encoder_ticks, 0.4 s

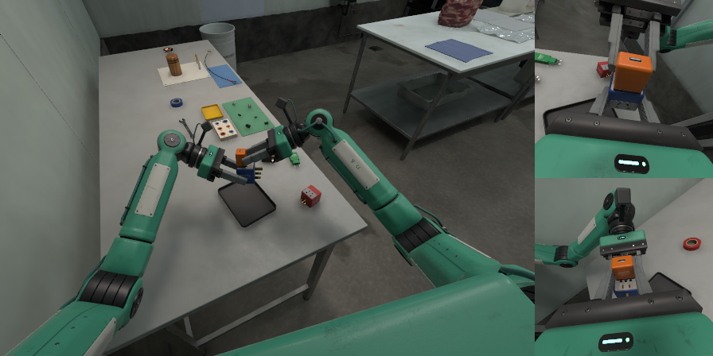R joints 35 28 -26 97 -87 73 -35, 616 -88 239, 9 91 -40, 94 -21 -26, 36. L joints 40 1 -25 72 84 -95 124, 604 -70 181, -33 -85 -42, -94 25 25, 50. Torso joints 762. Camera 133 -21 692, 65 -17 -75, -25 -97 0
2445,2366,1754,3152,1060,2877,1655,36,2508,2064,1761,2873,2999,971,3462,50,762

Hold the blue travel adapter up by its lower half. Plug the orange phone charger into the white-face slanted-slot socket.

2447,2367,1755,3152,1062,2879,1656,69,2507,2065,1760,2872,2999,970,3461,40,762
